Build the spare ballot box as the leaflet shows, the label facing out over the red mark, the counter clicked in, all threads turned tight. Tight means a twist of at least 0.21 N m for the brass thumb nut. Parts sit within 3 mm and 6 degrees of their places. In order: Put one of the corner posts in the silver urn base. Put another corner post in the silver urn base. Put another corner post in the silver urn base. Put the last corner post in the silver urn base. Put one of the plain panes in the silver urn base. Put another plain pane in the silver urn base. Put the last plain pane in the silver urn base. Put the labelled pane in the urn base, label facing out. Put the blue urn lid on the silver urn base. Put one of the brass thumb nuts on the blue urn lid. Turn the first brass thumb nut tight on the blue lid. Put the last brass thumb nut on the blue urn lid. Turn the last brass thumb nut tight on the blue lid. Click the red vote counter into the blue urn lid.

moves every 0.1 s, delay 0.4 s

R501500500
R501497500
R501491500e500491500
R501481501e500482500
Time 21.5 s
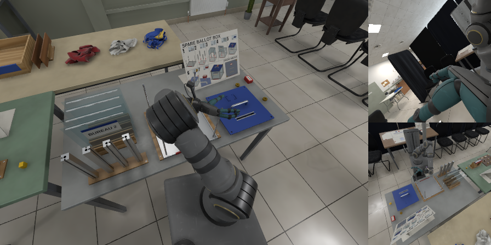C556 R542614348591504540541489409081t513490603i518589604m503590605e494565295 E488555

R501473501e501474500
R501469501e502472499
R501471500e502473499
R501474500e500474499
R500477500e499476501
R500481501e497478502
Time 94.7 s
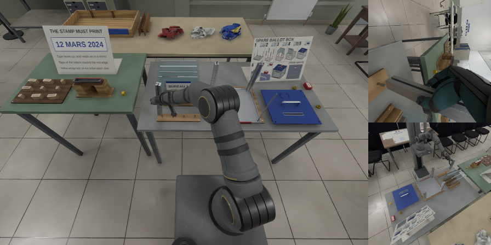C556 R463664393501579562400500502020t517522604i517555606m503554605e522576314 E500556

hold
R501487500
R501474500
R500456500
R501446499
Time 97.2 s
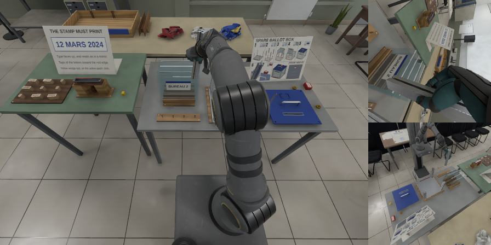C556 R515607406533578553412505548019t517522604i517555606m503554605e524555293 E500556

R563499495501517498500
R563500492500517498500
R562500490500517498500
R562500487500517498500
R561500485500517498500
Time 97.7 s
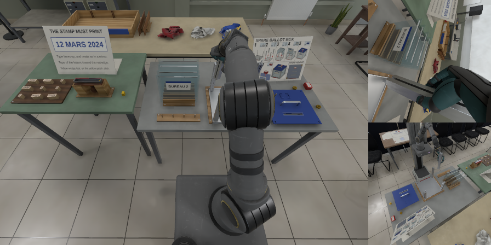C556 R543607407548577542428507570019t517523604i517555606m503554605e528556295 E500556

R561500482500517498500
R561500481500517498500
R561500481500517498500e510502506
R561500481500516498500e511504508
R561500481500516498500e512506510
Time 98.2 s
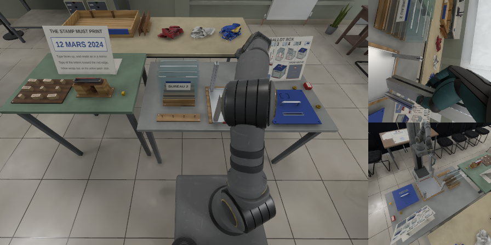C556 R571608403560575529449508586019t517523604i517555606m503554605e530556296 E500556

R558500482500516498500
R552501484500515498500
R538505488501511499500
R524509492501506499500
R510508496
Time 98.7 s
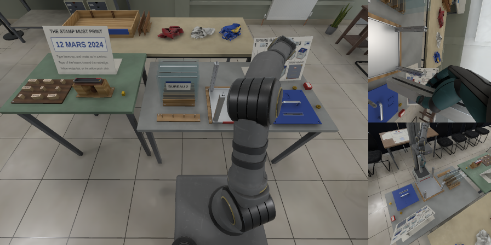C556 R598608394567573513472509596019t517523604i517555606m503554605e534558300 E500556

R503504499
hold
hold
hold
R500502500499500500500
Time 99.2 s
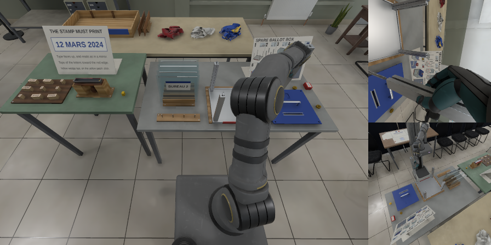C556 R614611389569572503487509599019t517523604i517555606m503554605e537561304 E500556

R499506500499500501500
R499508500
R498508500499499501500
R499507500499499501500
R499506500
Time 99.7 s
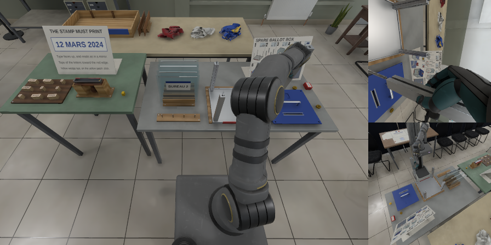C556 R614612389569572503487509599019t517523604i517555606m503554605e537561304 E500556

R500504500
R500502500
R500501500
R500502500
R500504500
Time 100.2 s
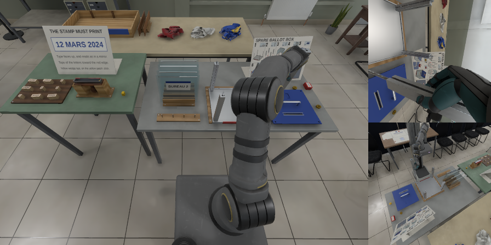C556 R614616389568573502486510598019t517523604i517555606m503554605e538562305 E500556

R500505500
hold
hold
hold
R500510499
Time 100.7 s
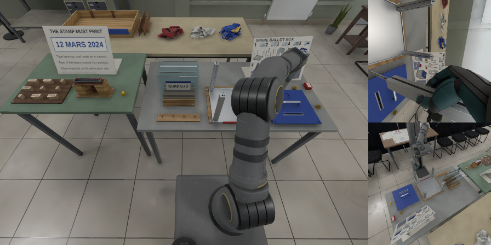C556 R614617389568573502486510598019t517523604i517555606m503554605e538562305 E500556

R500522499
R500537499
R500543500501500499500
R500548500
R500548500
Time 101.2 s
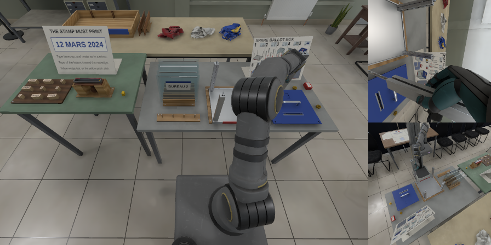C556 R614619389568573502486510598019t517523604i517555606m503554605e538562305 E500556

R500549499
R500549499500499499500
R500549499e541511500
R500547500501500499500e540515501
R499545500e534519504
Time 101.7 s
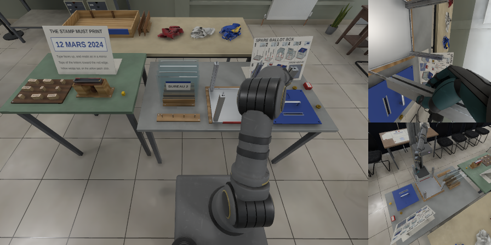C556 R614638389569573503486509599019t518523604i517555606m503554605e543565308 E500556

R499543500e529522505
R499539501e523523506
R499535501e517522507
R499527501e512518506
R499520500e508513504
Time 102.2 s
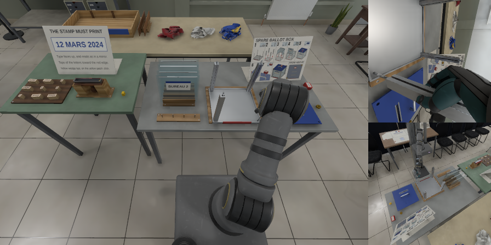C556 R614660389570572503486510599019t518523604i517556606m503554605e558571309 E500556

R499514500e506510503
R500510500e505508502
R501508499e505506501
R501506498501499500500e506505500
R501504498
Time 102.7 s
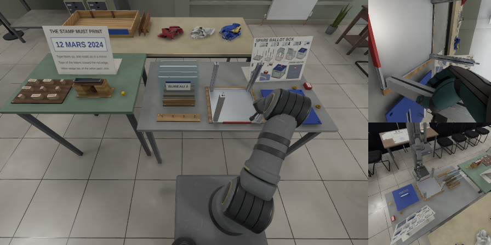C556 R614674389570572503486509599019t518523604i517556606m503554605e566580312 E500556

hold
hold
hold
R501504499t500513496i500491497m500496498
Rt501500500i500499500m500499500
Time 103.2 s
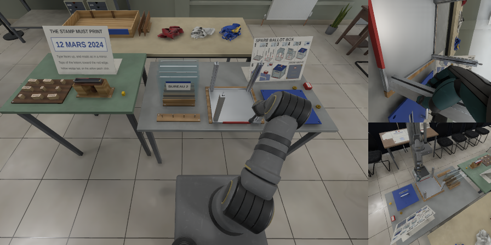C556 R614678389570572504486508599019t517523604i516556606m503554605e568582313 E500556

Rt500499500i500501500m500501500
Rt500499500i500501500m500501500
Rt500498500i500502500m500502500
Rt500498500i500502500m500503500
Rt498492500i500509499m501510499
Rt497493500i501508499
Ri501505499
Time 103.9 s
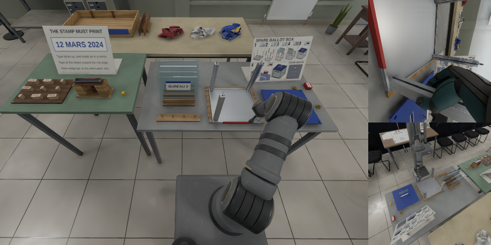C556 R614678389570572504485508599023t517521604i516558606m502556606e568583313 E500556

Rt498498500i501501500m500502500
hold
Rt499500500
hold
hold
